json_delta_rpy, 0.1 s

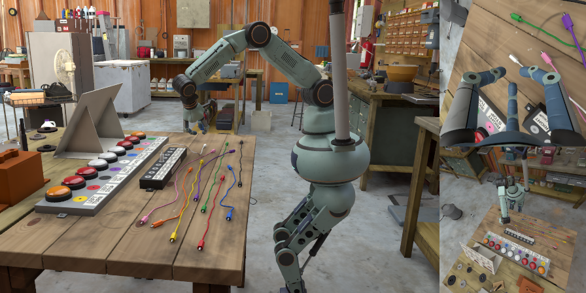R 477 76 95, -15 -56 -81, 0 82 -57, 28, tips 0 -22 146, 19 11 147, -20 11 147. Base. Camera 238 1642 464, 9 -96 -27, -99 -10 1

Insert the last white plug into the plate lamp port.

{"arm": {"position": {"x": -2.8, "y": 1.9, "z": -6.6}, "rotation": {"roll": -4.5, "pitch": -1.5, "yaw": -0.3}}}
